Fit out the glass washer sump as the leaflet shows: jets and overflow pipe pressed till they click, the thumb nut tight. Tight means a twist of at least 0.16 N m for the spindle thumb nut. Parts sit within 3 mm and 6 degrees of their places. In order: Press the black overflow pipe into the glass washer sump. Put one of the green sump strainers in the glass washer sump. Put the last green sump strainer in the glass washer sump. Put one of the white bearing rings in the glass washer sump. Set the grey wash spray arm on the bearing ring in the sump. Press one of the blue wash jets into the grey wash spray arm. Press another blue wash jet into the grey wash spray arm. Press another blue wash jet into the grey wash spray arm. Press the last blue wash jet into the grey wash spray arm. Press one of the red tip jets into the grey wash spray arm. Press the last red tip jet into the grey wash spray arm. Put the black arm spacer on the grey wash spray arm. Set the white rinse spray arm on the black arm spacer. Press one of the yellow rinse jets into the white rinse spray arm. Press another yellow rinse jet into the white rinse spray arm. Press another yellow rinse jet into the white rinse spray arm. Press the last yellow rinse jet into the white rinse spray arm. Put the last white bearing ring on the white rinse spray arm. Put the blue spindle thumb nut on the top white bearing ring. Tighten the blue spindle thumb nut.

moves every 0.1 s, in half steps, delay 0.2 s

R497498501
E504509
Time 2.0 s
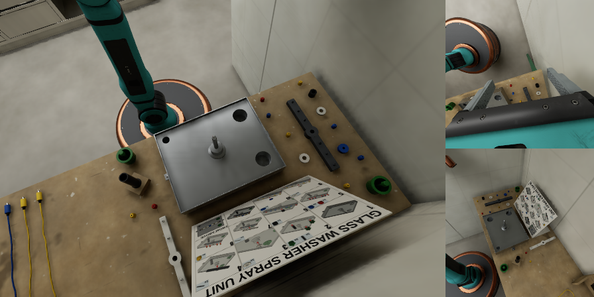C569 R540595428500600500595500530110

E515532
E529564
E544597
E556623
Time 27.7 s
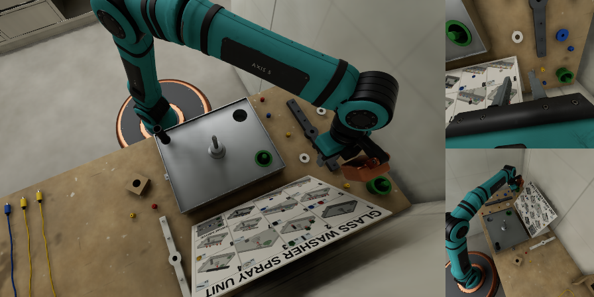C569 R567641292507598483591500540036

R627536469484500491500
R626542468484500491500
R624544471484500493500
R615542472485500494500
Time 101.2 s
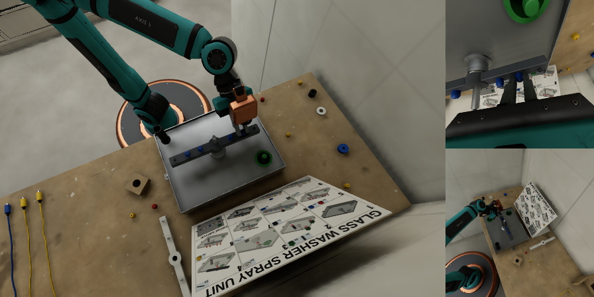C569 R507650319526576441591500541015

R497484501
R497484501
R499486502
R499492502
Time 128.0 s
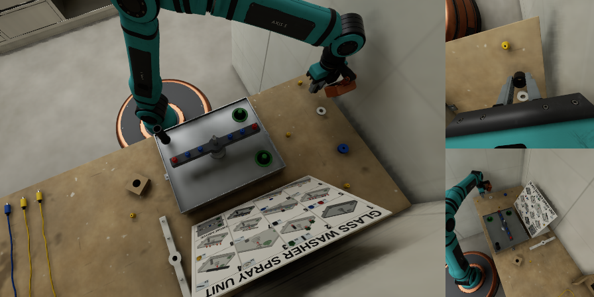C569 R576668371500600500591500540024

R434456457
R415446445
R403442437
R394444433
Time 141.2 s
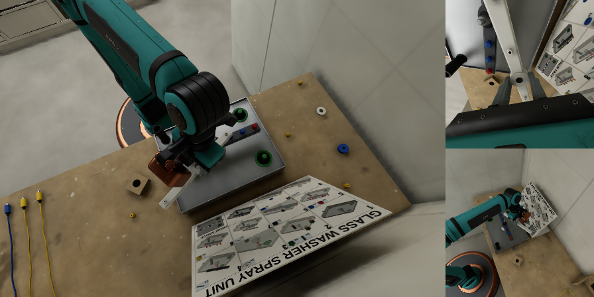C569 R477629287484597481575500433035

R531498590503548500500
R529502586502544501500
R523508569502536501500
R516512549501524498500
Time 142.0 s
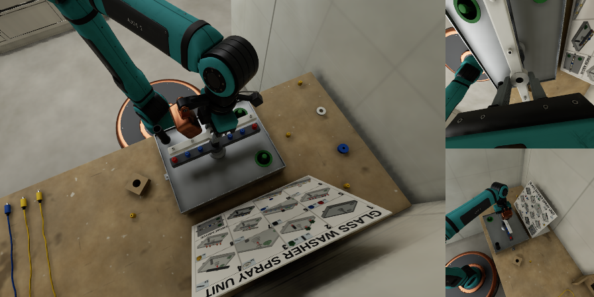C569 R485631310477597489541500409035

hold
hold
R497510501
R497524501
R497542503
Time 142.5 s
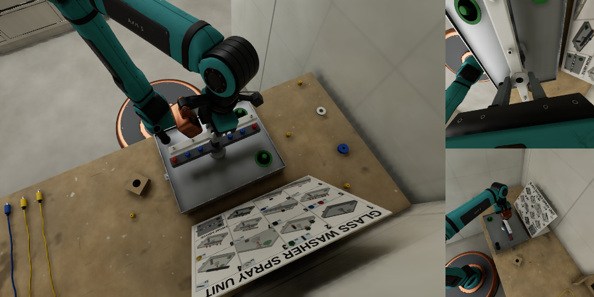C569 R485631310477597490540500408035

R497552503500498500500
R499550502
R499542502
R499524502
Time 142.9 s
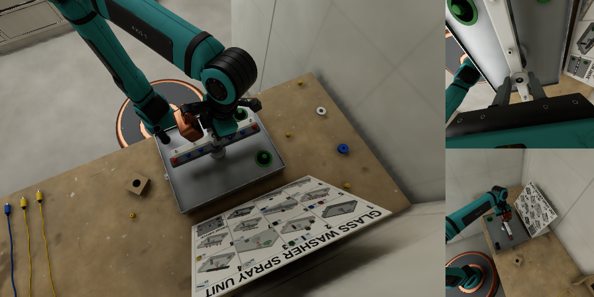C569 R485638310477597490541500409035

hold
hold
hold
R499500502500500500515
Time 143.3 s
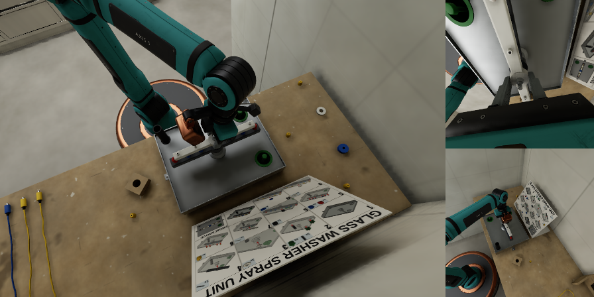C569 R485643310477597489541500409035

R499500502500500500512
hold
hold
hold
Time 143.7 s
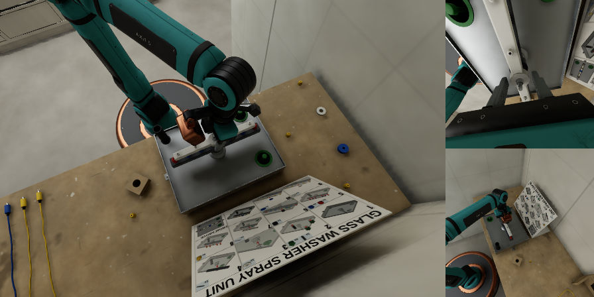C569 R485643310477597490541500409047

hold
R497482501
R495466498
R481446489501494498500
R465440475502488496500
R440444457503478495500
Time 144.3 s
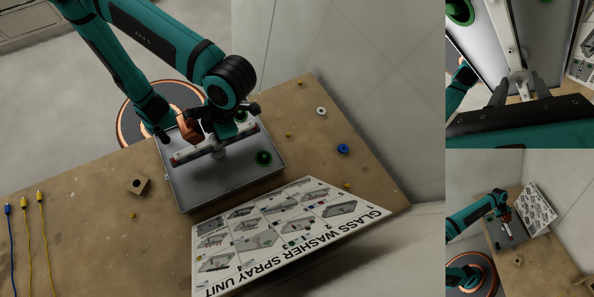C569 R485641310478597489541500409047

R418458440505470494488
R402476428506464492500
R393492421505460491500
R392512421506458492500
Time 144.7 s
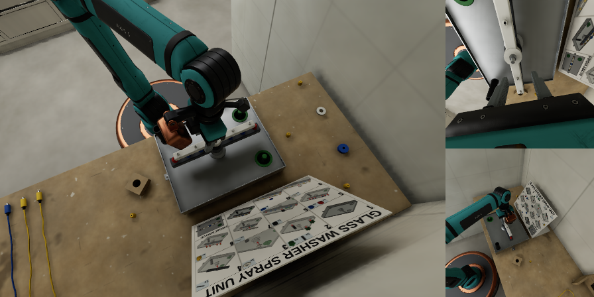C569 R477632303481598489551500414047

R393530422505460494500
R396546427505462494500
R400558428506462494500
R403568431506464495500
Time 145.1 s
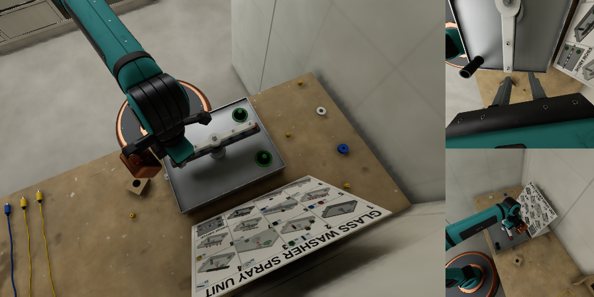C569 R460633290489599490569501428035

R405574433506464495500
R407578435506466495500
R408580434507466496500
R408580436507466496500
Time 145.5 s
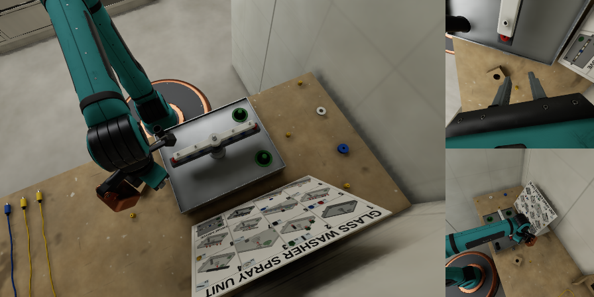C569 R443644278495600493583500444035

R410578437505466497500
R417572442505468497500
R426564450506472498500
R442552461504480501500
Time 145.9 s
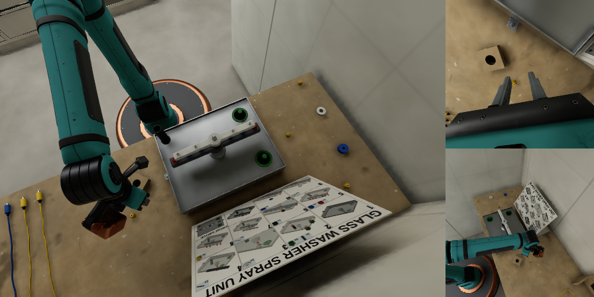C569 R428657267499600497593500462035

R459538475503486501500
R477520486
R490508494500496500500
hold
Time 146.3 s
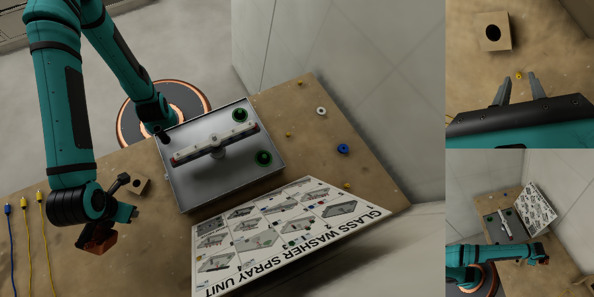C569 R418667260500600500597500475035

hold
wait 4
R502498501
hold
hold
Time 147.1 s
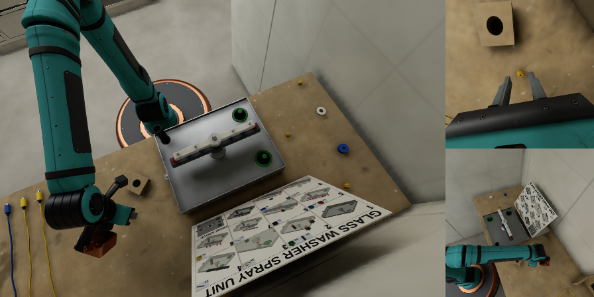C569 R416668259500600500597500477035

hold
R498512500
R500528498
R499540496
R499540496
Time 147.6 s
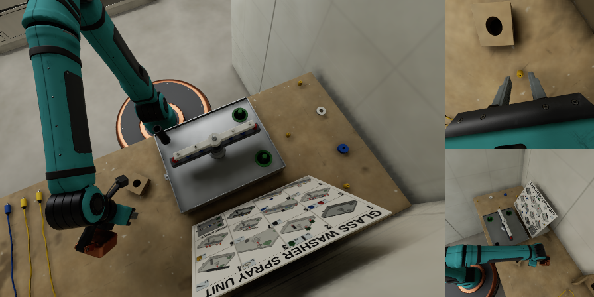C569 R417669259500600500597500477035

R498526500
hold
R500502502
R500498502500500500465
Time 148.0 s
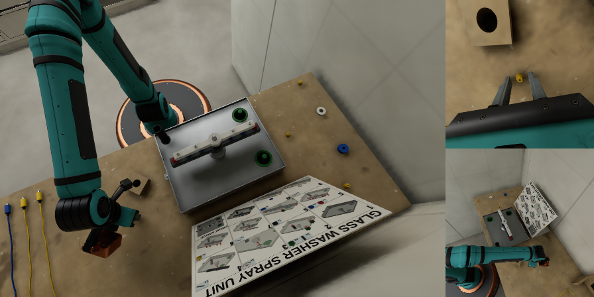C569 R417675258500600500597500477035

hold
hold
hold
hold
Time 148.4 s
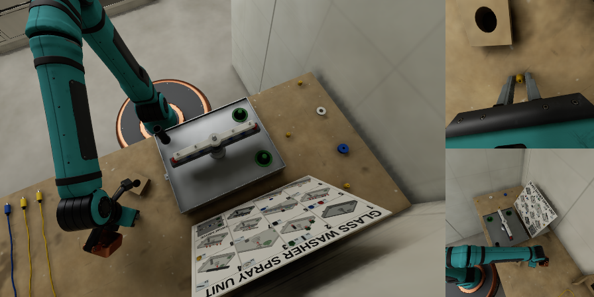C569 R417676258500600500597500477015

R500490500
R500482500
R500472502
R500466502
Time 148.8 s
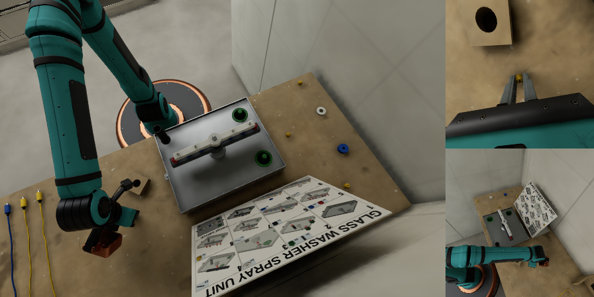C569 R417675258500600500597500477015

R500464502
R500468502
hold
R499488502
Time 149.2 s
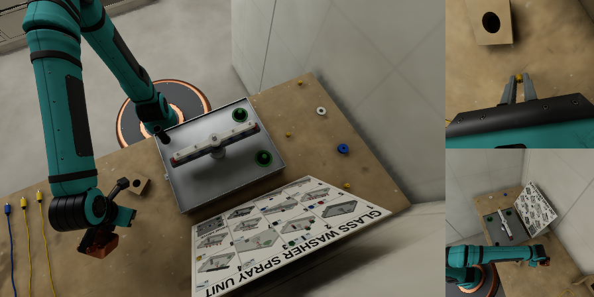C569 R417670258500600500597500477015

hold
hold
R500498502
hold
R505494505
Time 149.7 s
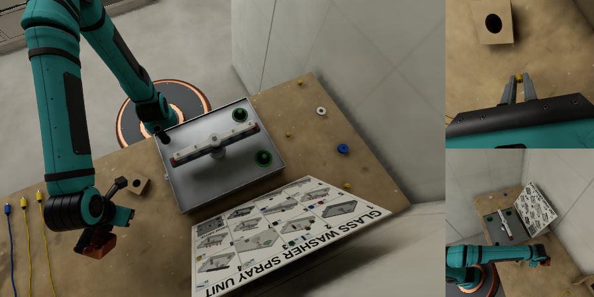C569 R416668258500600500597500477015

R515484513
R529468526
R547452540
R563438555
R576426566
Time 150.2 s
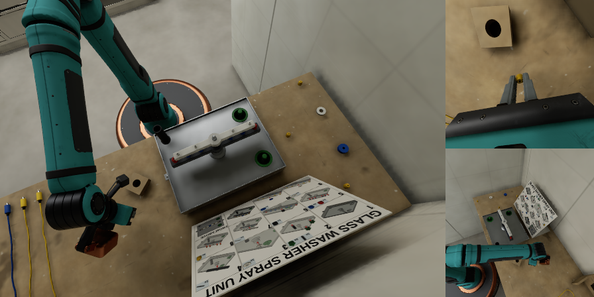C569 R419666259500600500597500477015

R583420571
R586416574
R586414574
R586414576
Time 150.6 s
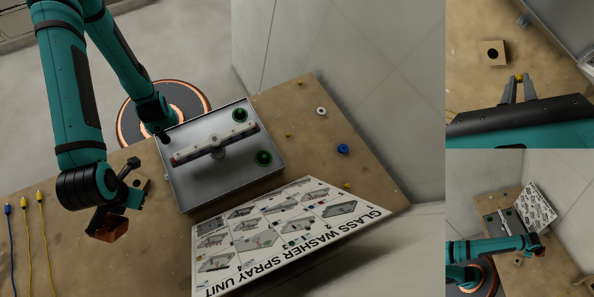C569 R430655269500600500597500477015

R588418576
R593422578
R596434582
R601450585
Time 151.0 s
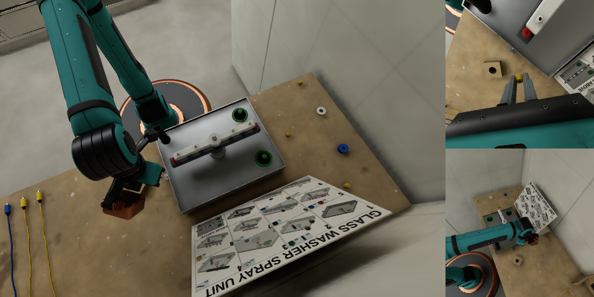C569 R445641281499600500597500477015

R598470583
R590488577
R575504564
R552514545
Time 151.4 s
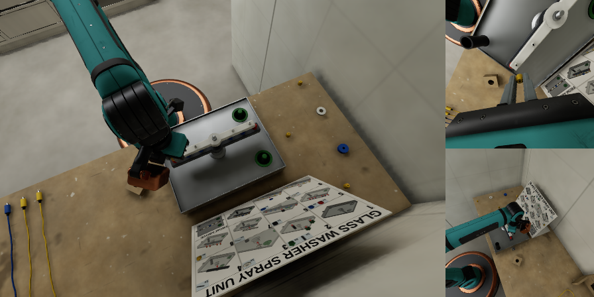C569 R461632295499600500597500477015

R531516527
hold
hold
hold
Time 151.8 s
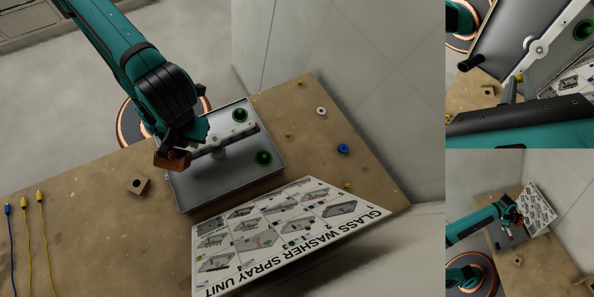C569 R472634303500600500597500477015

hold
R499504502
R499510502
R499516502
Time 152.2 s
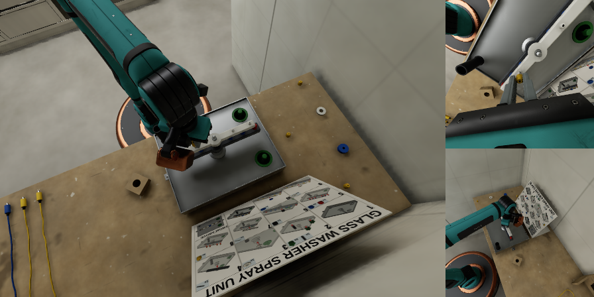C569 R472634304500600500597500477015

R500518502
R500520502
R499522502
R499524502
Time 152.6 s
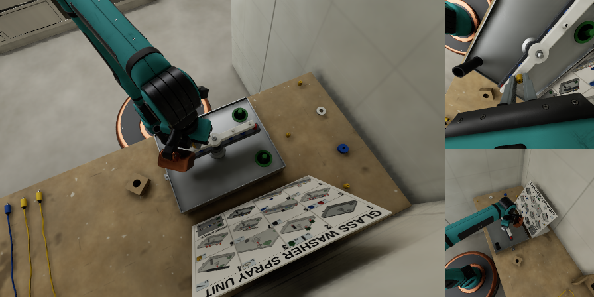C569 R472637304500600500597500477015

R499524502
R500518502
R500508502
R500496502
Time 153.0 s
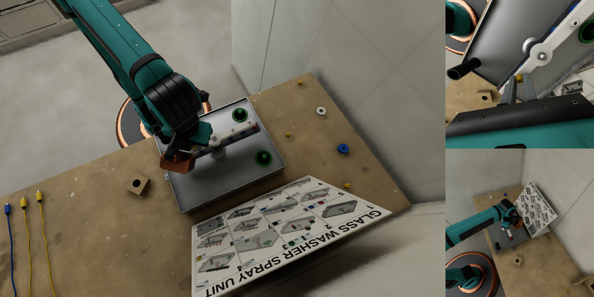C569 R472641304500600500597500477015

R500486502
R500484502
hold
hold
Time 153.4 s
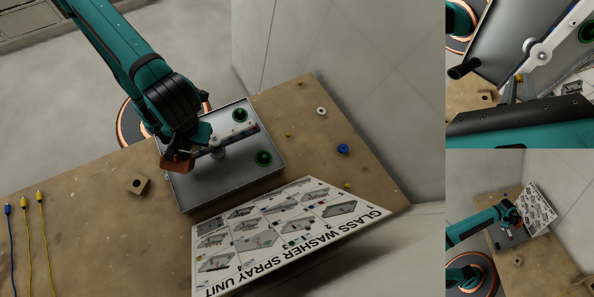C569 R472640304500600500597500477015

R500496502
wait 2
R500500502
R500502502500500498514
R500502502500500500512
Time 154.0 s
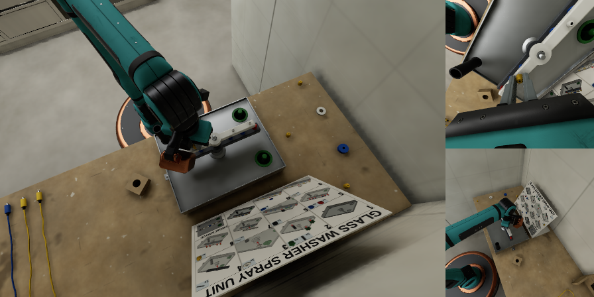C569 R472639304500600500597500477015

hold
R499500502500500500500
hold
hold
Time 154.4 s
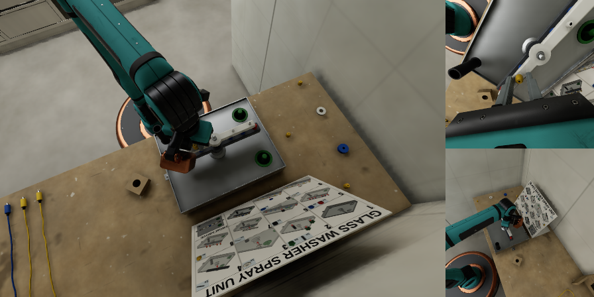C569 R472640304500600500597500477027

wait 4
R496496501
hold
hold
R499498502
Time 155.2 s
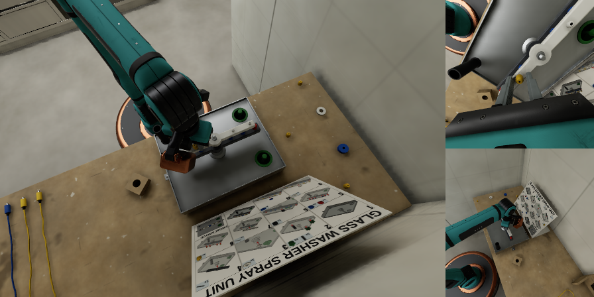C569 R472640304500600500597500477027

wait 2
R500482502
R505466503
R518448508500496500500
R538440513500490500500
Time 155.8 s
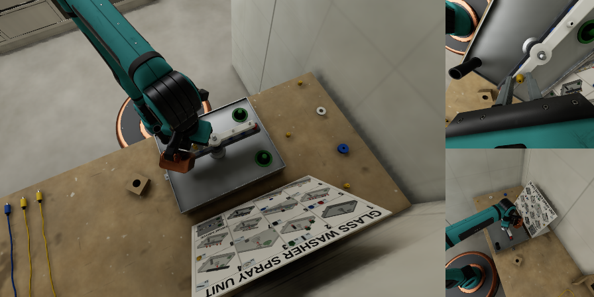C569 R472639304500600500597500477027

R571446524500482500500
R599460532500476500509
R620478540500470500500
R628490543500468500500
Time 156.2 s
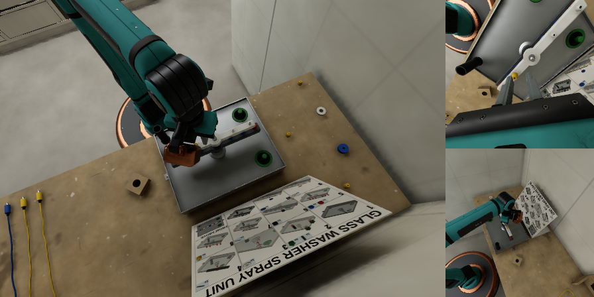C569 R478630306500600500598500481027

R631496544500468498500
R633502545502468498500
R632512543502468498500
R631526543502468498500
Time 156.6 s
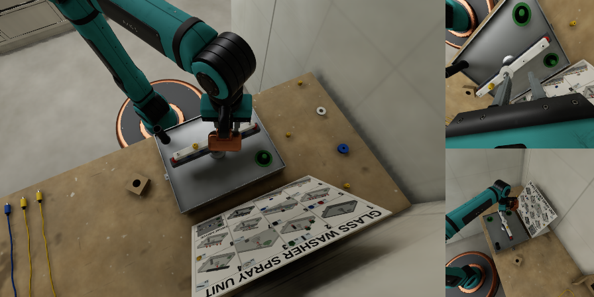C569 R499628312499600499600501499036

R621548540500470498500
R610566537500472498500
R598588534500476498500
R586602529500478498500
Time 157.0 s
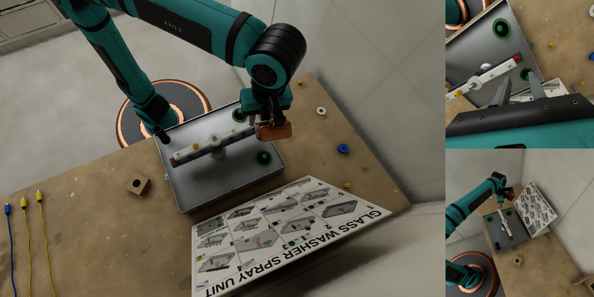C569 R521632319499600500598501517036

R580612527500480498500
R574612526501482498500
R566604523501484498500
R557594520501486498500
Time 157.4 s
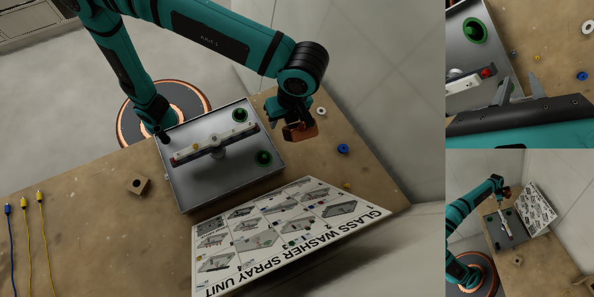C569 R537648324499600500595501531036

R543572516501490498500
R529550509501492498500
R515528506
hold
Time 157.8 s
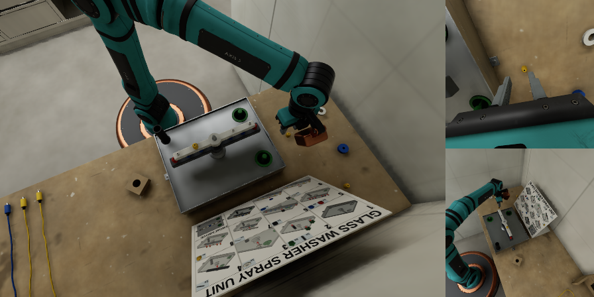C569 R547664328500600500592500539036

hold
hold
hold
R497512501
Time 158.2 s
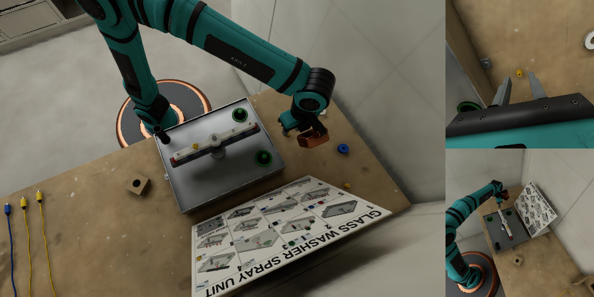C569 R549668328500600500591500541036

R497528501
R498538499
R498538499
R497526501
hold
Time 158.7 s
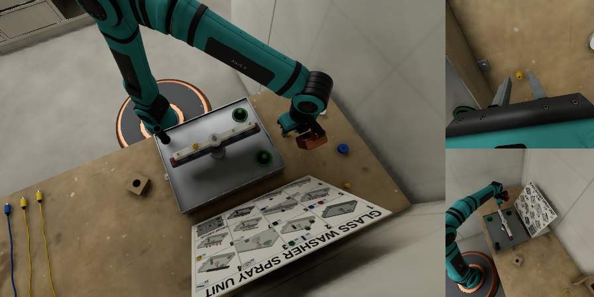C569 R549672328500600500591500541036

hold
R497498501500500500464
hold
hold
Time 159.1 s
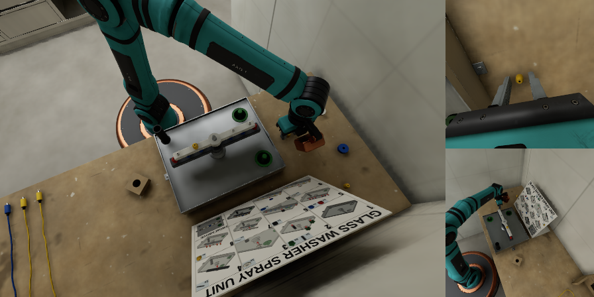C569 R549676328500600500591500541036

hold
R500496500
R499490502
R497482501
R497470501
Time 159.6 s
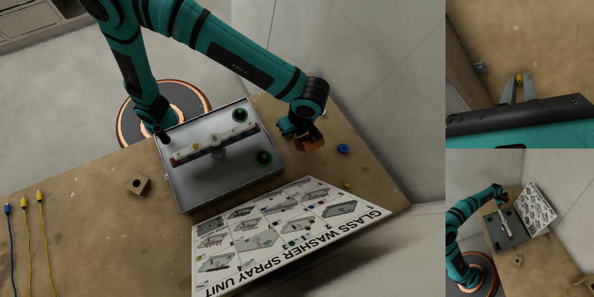C569 R549676328500600500591500541015

R497464501
R497464501
R497468501
hold
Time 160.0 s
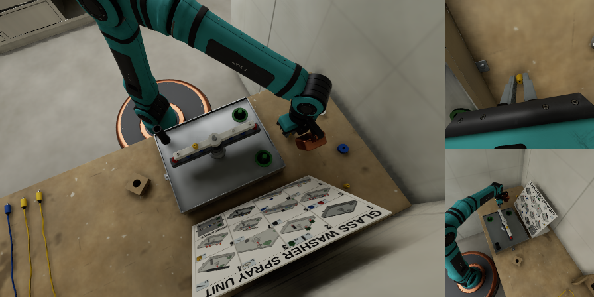C569 R549672328500600500591500541015

R499486502
hold
hold
hold
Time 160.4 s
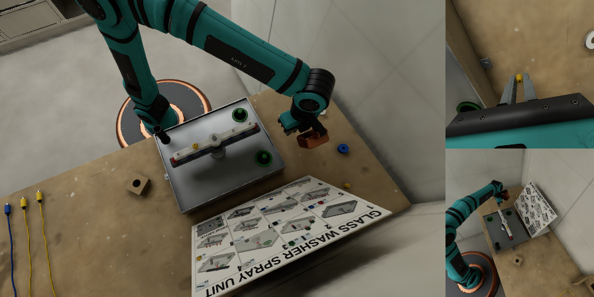C569 R549669328500600500591500541015

R490484498
R480470496
R464446493
R451426491
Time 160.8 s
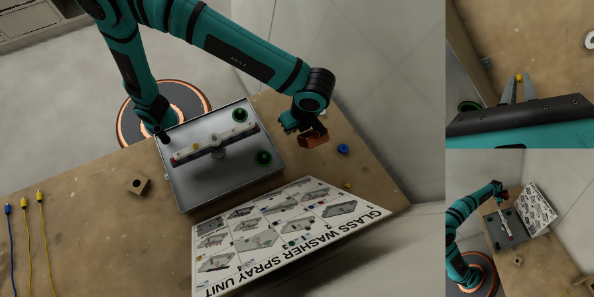C569 R549667328500600500591500541015

R439406488
R430394484
R422388483
R416388482
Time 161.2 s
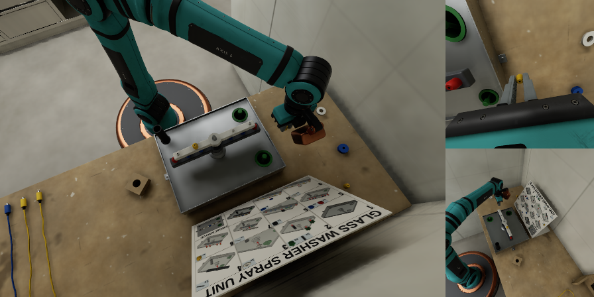C569 R541655326500600501591499541015

R406400480
R396414478
R382438474
R376460473
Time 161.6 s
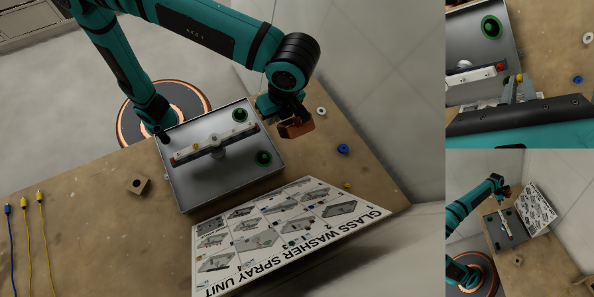C569 R527638323501600501591499541015

R382482474
R398500479
R426514485
R454522490
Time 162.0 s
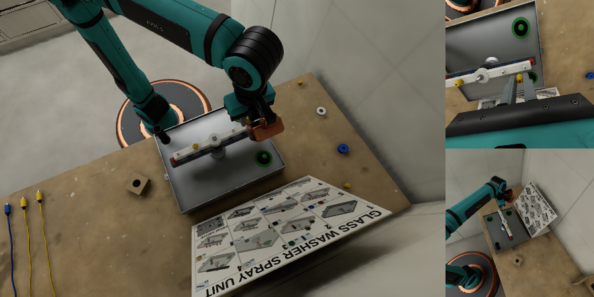C569 R507631318501600501591499541015

R477518497
hold
hold
hold
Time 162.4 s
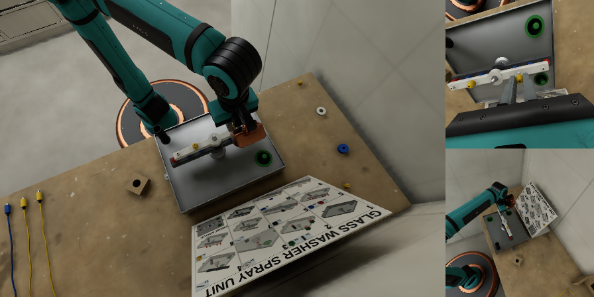C569 R500635316500600501591500541015

R497504501
R497510501
R497516501
R497518503
R497518501
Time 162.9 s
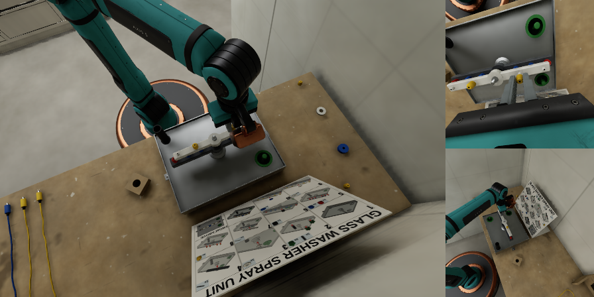C569 R499635316500600500591500541015

R497518501498500499500
R497522501
R497524501
R497518501
